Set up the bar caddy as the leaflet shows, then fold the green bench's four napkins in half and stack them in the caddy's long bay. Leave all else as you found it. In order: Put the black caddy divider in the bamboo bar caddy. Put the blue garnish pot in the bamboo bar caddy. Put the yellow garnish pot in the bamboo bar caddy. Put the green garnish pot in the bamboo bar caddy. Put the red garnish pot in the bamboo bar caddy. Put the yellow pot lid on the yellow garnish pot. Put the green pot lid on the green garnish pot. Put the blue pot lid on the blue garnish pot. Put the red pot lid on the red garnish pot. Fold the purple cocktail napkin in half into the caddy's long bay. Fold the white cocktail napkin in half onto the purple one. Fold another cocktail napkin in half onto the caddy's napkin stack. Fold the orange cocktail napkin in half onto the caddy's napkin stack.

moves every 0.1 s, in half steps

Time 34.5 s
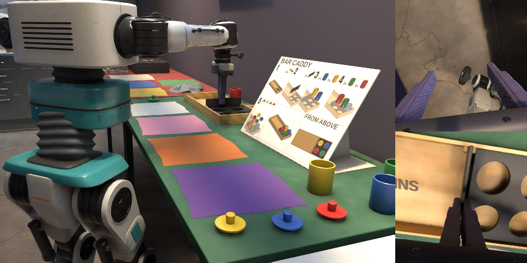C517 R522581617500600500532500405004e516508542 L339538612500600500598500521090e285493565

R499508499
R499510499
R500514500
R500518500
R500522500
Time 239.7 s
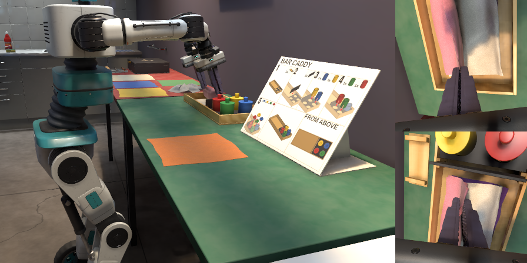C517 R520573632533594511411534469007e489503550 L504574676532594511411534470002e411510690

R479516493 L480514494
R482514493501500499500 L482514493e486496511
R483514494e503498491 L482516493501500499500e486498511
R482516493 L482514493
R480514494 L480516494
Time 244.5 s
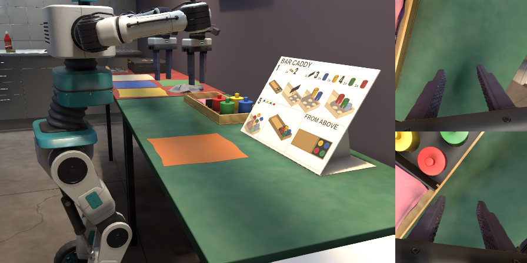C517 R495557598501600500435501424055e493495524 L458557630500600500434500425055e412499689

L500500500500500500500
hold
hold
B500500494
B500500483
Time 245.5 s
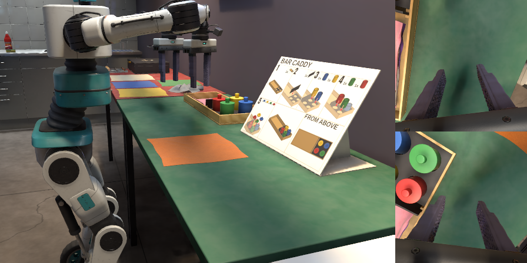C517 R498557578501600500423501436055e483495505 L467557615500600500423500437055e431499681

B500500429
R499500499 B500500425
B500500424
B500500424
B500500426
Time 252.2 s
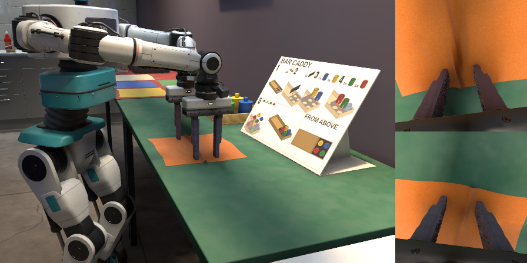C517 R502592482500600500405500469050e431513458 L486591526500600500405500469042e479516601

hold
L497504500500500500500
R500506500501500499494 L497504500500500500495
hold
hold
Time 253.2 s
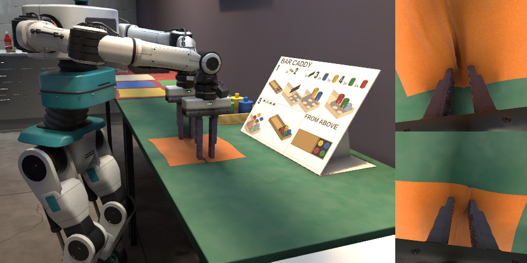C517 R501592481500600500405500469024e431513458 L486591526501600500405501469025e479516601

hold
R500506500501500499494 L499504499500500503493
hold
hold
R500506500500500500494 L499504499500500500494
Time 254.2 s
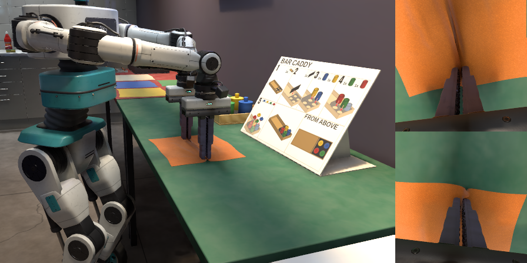C517 R501592481500600500405500469005e431513457 L486591526500600500405500469006e479516601

R501506501501500499495 L499504499500500500495
hold
hold
hold
hold
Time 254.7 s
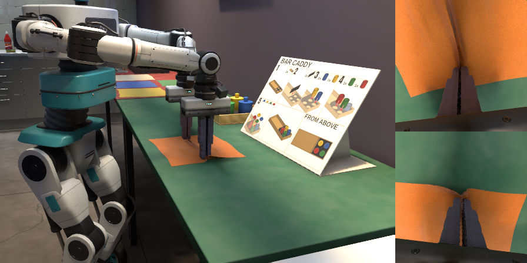C517 R501592481500600500405500469005e431513457 L486591526501600500405501469002e479516601

hold
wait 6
R503500500500500500510 L497500500500500503510
R503496500 L497496500500500500513
R504496501500500503500 L496496499
R506498503500500503514 L491496497501500499512
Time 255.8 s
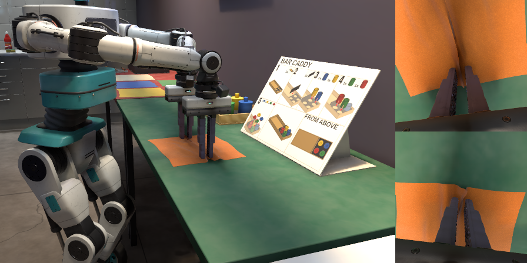C517 R502591481500600500405500469012e431512458 L486591526501600500405501469015e479516601

R510498504 L487498496
R510500501 L490498496
L494500497
hold
R500502500 L500504500
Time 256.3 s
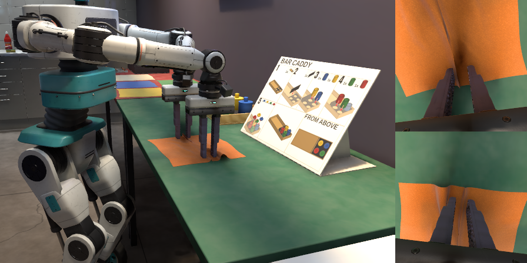C517 R503591482499600500405499469020e433513460 L484590525501600501405501469024e478515600

R500506500 L500506500
R500508500 L500508500
R500506500 L500506500
R500506500 L500506500
R500506500500500503495 L500506500500500500493
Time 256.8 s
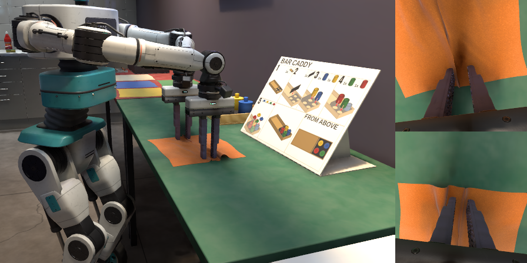C517 R503592482500600500405500469020e433513460 L484591525501600501405501469024e478516600

R499506499 L501506501
R496506499500500500490 L504506501500500500490
R496506499500500500490 L506506503
R494506497500500500497 L509506503501500499494
R494506497 L510506504
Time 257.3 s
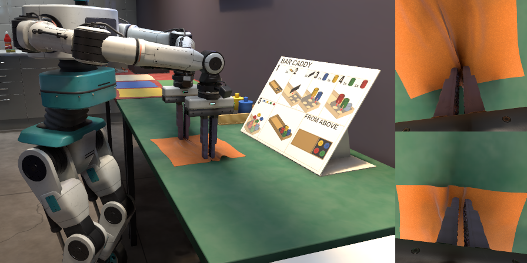C517 R503592482500600500405500469009e432513459 L484591525501600500405501469008e478516600

R493506496500500503500 L509506503501500499497
R491506497500500503497 L510506504
L510506504
R494506497500500503495 L510506504
R494506497500500503500 L510506504
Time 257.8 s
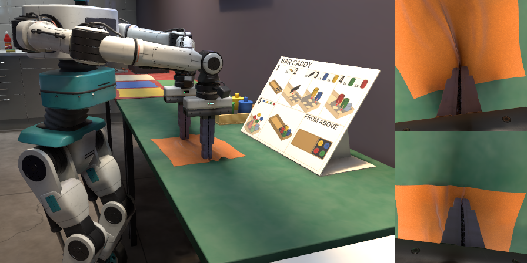C517 R502592482500600500405500469002e432513459 L485591526501600501405501469003e479516600

L510506504
hold
hold
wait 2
R496500499
R496494499499500501510
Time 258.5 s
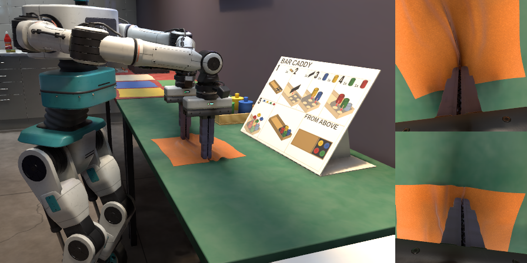C517 R501592482499600500405499469002e432513458 L485591526501600500405501469003e479516600

R501490499500500500507
R504492499500500500515
R507496501500500503500
R511500506500500503520
R514502506
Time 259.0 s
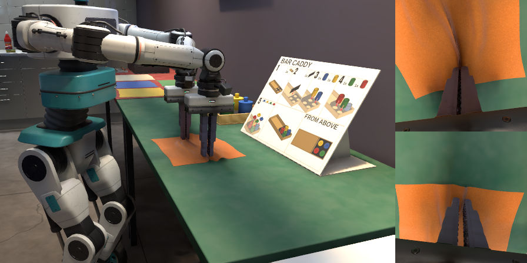C517 R503590482498600500405498469018e433512460 L485591526501600501405501469003e479516600

R516502504
hold
hold
R500504500
R501508499
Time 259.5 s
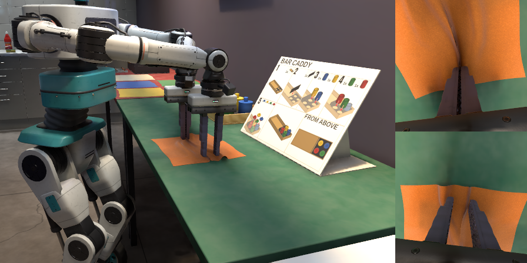C517 R504590482498600500405498469028e435512462 L485591526501600501405501469003e479516600

R501512499
R501514501
R501510501
R500508500499500501494
R496508499
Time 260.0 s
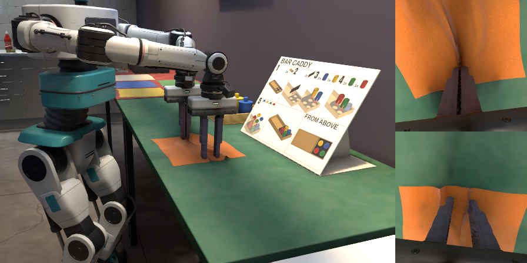C517 R505592482498600499405498469027e435513462 L485591526501600500405501469003e479516600

R493508499501500501490
R491508497
R491508497500500503496
R491508497
R490508496499500504496
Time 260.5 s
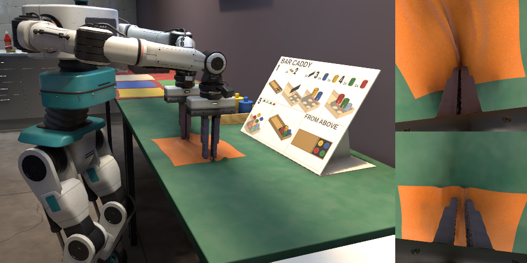C517 R504592482499600500405499469014e434513461 L485591526501600500405501469003e479516600

hold
R491508494500500503496
R489508494
R489508494499500501495
R490508496
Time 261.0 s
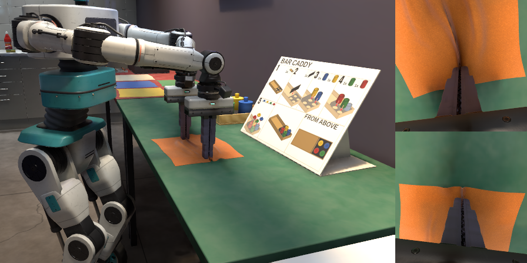C517 R502592482499600500405499469002e432513459 L485591526501600500405501469003e479516600

hold
R493508496
hold
hold
hold
hold
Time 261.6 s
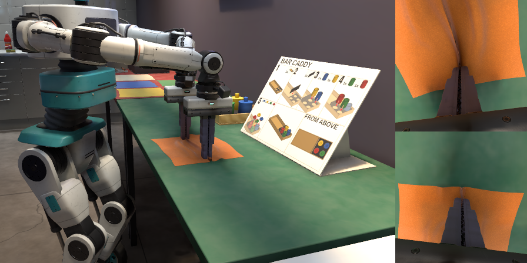C517 R502592482499600500405499469002e432513459 L485591526501600500405501469003e479516600

R496494499 L506494503500498500500
R496480499500498503500 L504480501
R501464501501496499500 L499464499500496500500
R501454501 L496456499500496500500
R503448500500496497500 L497452497500496500500
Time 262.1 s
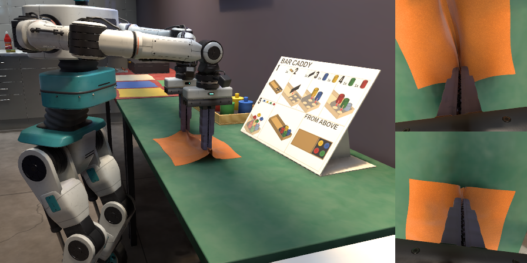C517 R502583482499600500406499467002e431510458 L486583526501600500406501466003e479513601

R503448500 L499450499e501466499
R501446501 L499448499501498501500
R499446501 L500448500
R500446500 L500450500
R500448500 L500450500
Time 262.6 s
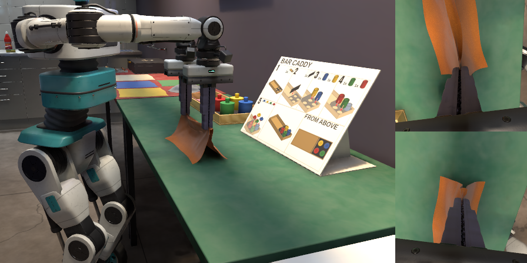C517 R502569482500600500406500466002e431503457 L485569526500600501406500465003e479505600

R500448500 L500450500
R499448501 L500450500
R497452506 L500454503
R493458513 L500458511500502500500
R487466521500508500500 L502464521499506501500
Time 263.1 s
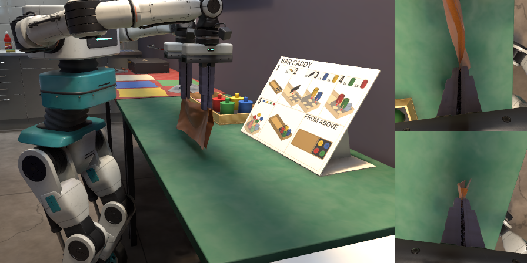C517 R501556483500600500406500466002e431497458 L485557527500600501406500466003e479499601

R482474530500516500500 L500472528499512501500
R476482535501518501500 L500480537500516500500e509484537
R472486540501518501500 L500486545500518500500
R472488543500518500500 L500488548500518500500
R473490544500518500500 L500490548501518501500
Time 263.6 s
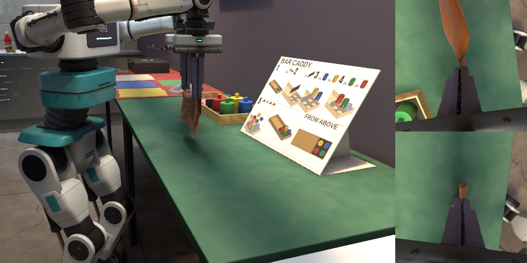C517 R494551494500600500401500483002e429494457 L485551539500600500402500481003e481496612

R472488545501518501500 L500488548501518501500
R472488545501518501500e497482503 L500488548500516500500
R472488545500518500500e497482503 L500488548500516500500
R472490545500518500500 L502488547500518500500
R473490544501516501500 L502490547501518501500
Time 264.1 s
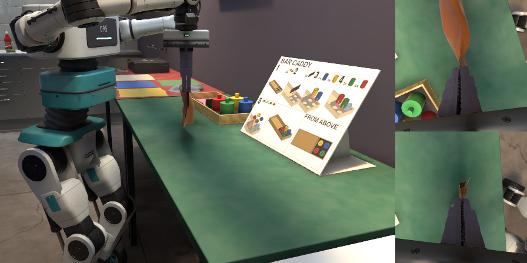C517 R486548507500600500400500500002e429491458 L486548552500600500400500498003e483496625

R473488544501516501500 L502490547501518501500
R473488544500518500500 L500488545500518500500
R473490544500518500500 L502488544500518500500e493480544
R473490547501516501500 L502488544500518500500e490472544
R473488547501516501500 L502488544500518500500e490482544
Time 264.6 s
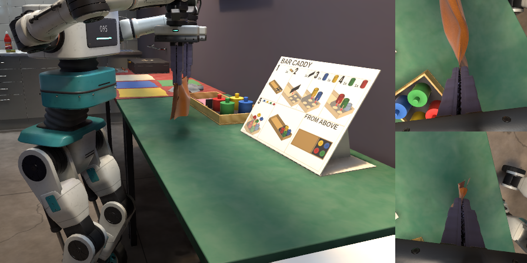C517 R479545519500600500401500516002e431488461 L486545564500600500401500515003e481493637

R475488545500518500500 L500490542501518501500
R475490545500516500500 L500490542501516501500
R478492540501514501500 L500490537500514500500
R482492533501512501500 L500490531500514500500
R486494526500510500500 L500494523503510500500
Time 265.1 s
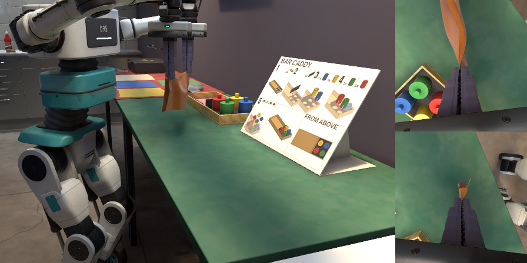C517 R473542530500600500404500530002e434485466 L486542574500600500404500529003e479493647

R490496518500506500500 L502496516501506499500
L500498508500504500500
hold
R500500500
hold
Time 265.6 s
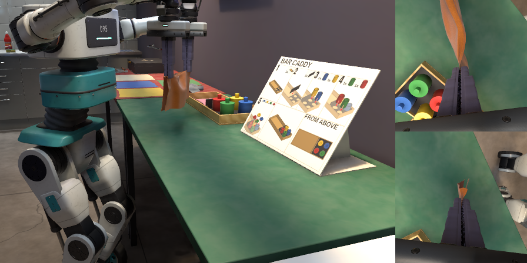C517 R472542531500600500405500531002e434484467 L486542576500600500405500532003e479493648

hold
hold
hold
hold
hold
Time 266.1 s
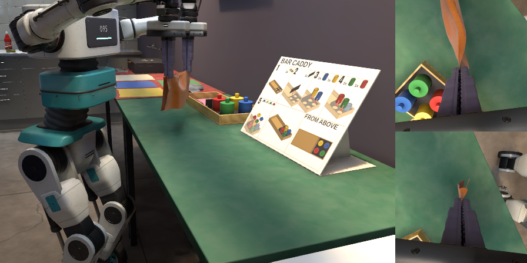C517 R472542532500600500405500531002e434484467 L486542576500600500405500532003e479493648

hold
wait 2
B500500505
B500500515
B500500527
R500500503 L500500503 B500500538
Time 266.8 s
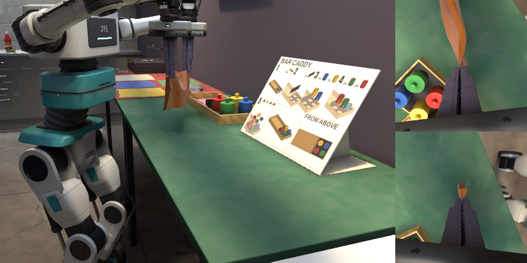C517 R473542536500600500404500527002e439484470 L486542580500600500404500527003e475493653

B500500548
R501500501 L500500503 B500500558
R501500501 B500500565
B500500570
B500500574
